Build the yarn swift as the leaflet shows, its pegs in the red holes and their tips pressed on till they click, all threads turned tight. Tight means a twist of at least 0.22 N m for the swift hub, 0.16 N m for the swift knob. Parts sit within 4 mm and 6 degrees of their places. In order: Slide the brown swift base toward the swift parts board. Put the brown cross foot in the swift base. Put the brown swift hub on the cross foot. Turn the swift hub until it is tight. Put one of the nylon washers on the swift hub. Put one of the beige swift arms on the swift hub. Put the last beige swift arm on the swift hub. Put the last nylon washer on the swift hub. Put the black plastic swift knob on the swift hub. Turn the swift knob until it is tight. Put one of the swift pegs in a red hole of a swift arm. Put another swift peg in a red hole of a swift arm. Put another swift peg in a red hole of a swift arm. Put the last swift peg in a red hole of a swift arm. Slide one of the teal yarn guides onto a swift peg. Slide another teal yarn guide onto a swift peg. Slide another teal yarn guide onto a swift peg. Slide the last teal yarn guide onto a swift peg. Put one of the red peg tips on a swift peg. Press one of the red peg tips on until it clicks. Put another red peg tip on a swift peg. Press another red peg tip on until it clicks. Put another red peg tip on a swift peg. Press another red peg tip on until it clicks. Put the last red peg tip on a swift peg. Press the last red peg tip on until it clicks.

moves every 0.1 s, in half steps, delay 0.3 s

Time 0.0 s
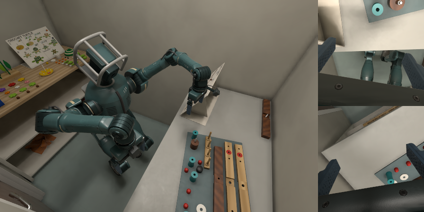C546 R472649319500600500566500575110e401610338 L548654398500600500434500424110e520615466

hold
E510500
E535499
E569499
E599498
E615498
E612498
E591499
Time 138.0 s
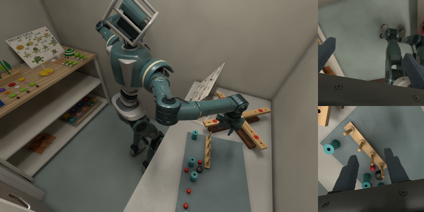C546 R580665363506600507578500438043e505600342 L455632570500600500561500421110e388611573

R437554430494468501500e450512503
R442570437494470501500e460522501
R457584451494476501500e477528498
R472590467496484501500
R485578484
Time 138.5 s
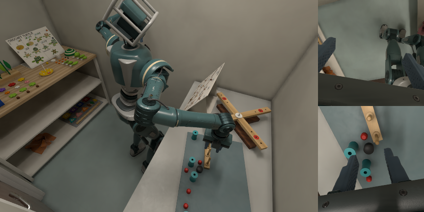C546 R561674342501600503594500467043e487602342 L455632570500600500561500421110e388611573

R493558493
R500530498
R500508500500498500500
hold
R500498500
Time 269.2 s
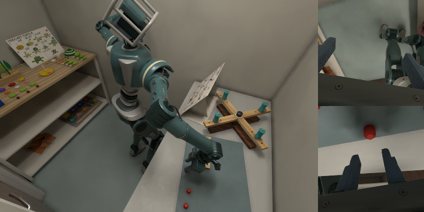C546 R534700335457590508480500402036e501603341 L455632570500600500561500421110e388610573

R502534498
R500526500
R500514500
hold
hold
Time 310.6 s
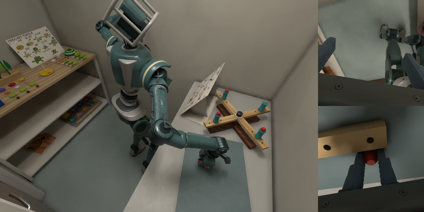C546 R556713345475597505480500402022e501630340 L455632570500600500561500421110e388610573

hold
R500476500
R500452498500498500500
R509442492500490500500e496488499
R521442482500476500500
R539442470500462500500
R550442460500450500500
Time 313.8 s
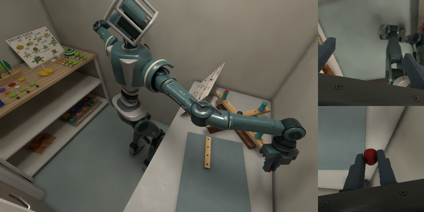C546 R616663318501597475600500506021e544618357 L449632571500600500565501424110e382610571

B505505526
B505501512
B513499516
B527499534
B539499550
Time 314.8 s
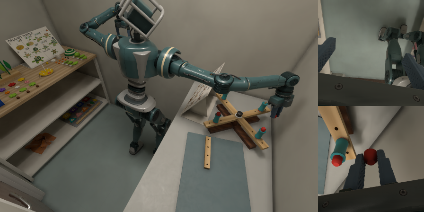C546 R661663394509597476593500536021e581618408 L424632584500600500585500448110e360610562

hold
hold
hold
hold
hold
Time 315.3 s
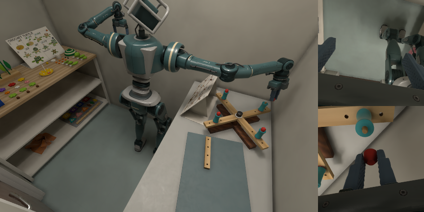C546 R672663420512597477590500544021e591618427 L419632588500600500590500456110e358610561

hold
R501514498
R501526498
R499530496
R499526498502502501500
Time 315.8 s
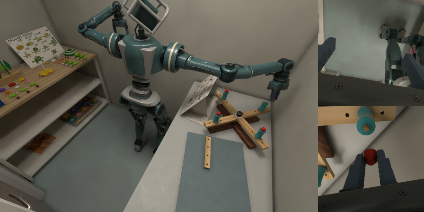C546 R672663420512597477590500544021e591618427 L419632588500600500590500455110e358610561

R499514498
R500504500
hold
hold
R496500515
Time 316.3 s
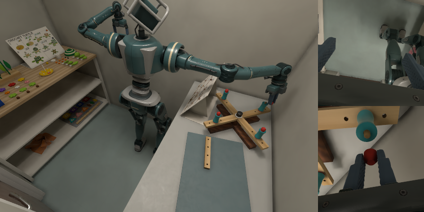C546 R672669419511597478590500543021e591618426 L420632588500600500590500455110e358610561

R490500528
R489504530
R491510523499500502500
R494512513
R498510506
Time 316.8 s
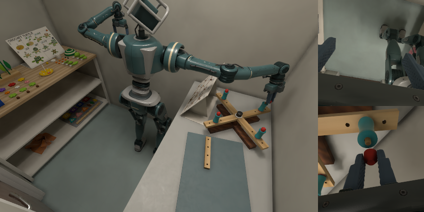C546 R671669423512597478590499543021e590618425 L419632588500600500590500455110e358610561

R502510501499500502500
R504512501499500504500
R505514504498500506500
R506514502498500506500
R504512501498500506500
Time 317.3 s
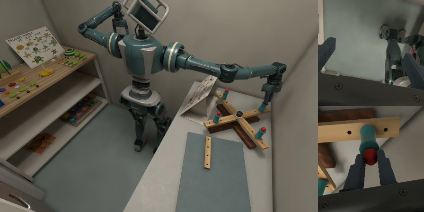C546 R670672426510597477590501543021e590618425 L419632588500600500590500455110e358610561

R502510499
R502508501
hold
hold
hold
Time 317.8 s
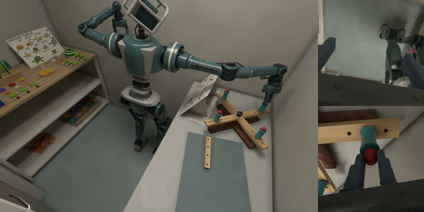C546 R671675426506597476590506543021e594618430 L419632588500600500590500455110e358610561

R498498499501500498500
R496492499502500494500
R495490496502500492500
R495488496502500492510
R496492499501500496509
hold
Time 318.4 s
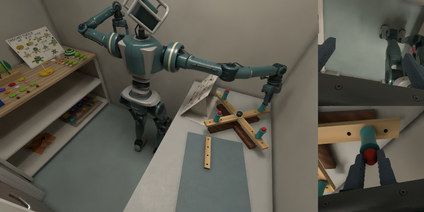C546 R671674426507597476590504543021e592618428 L420632588500600500590500455110e358610561

hold
R500498500
R500486500
R501476498
R500480500506500502500
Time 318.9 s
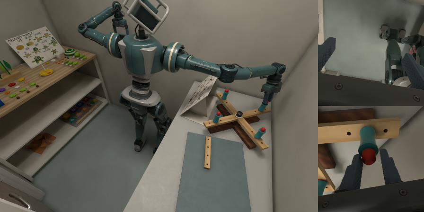C546 R670673426511597477590500543030e590618425 L420632588500600500590500455110e358610561

R499488502513500506500
R499492504516500509500
R499496504517500507500
R499498502511500505500
hold
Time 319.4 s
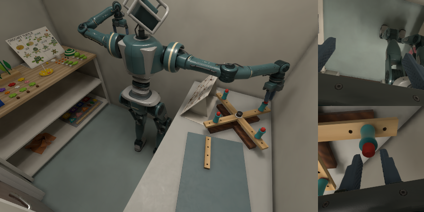C546 R670668426508598483590500543030e591617426 L419632588500600500590500455110e358610561

R500500500500500500500
R500500500500500500470
R499500498500500500500
R500500500
hold
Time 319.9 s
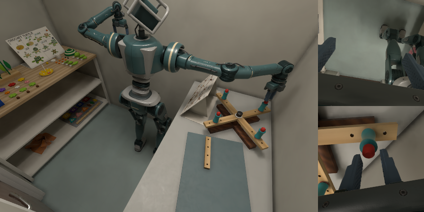C546 R670668426505599490590500543030e592618428 L420632588500600500590500455110e358610561

hold
hold
R500502500
R502508501499500502500
R504514501499500504500
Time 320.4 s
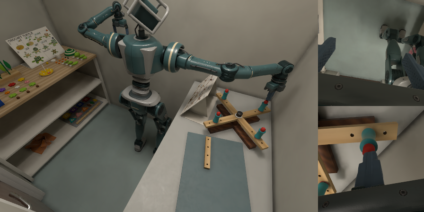C546 R670668426505599490590500543000e592618428 L419632588500600500590500455110e358610561

R506516502498500506500
R508518502498500508500
R506520502498500508500
R502520501
R501522498
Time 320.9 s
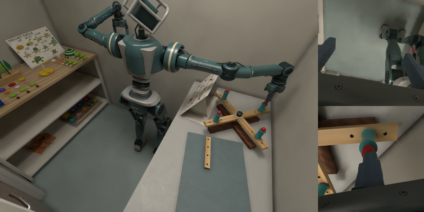C546 R671671426502599489590503543000e594618431 L419632588500600500590500455110e358610561

R501524496
R501524496
hold
hold
hold
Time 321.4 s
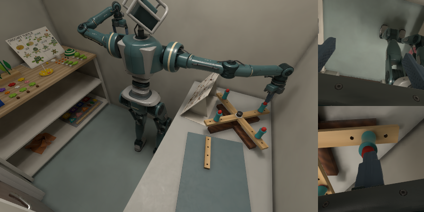C546 R671673427500599488590505543000e597619436 L419632588500600500590500456110e358610561

R503510497
R503498497
R503488497
R498476499
R488458507498496499500
R473444513500492500540
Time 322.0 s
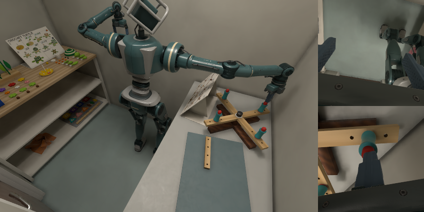C546 R671673427499599488590506543000e597619436 L419632588500600500590500455110e358610561

R455438520501486498540e464498436
R435434529501480498540e455504431
R423436536501478498540e448496433
R418436541501476498540e448478442
R413440544502474499540e446454447
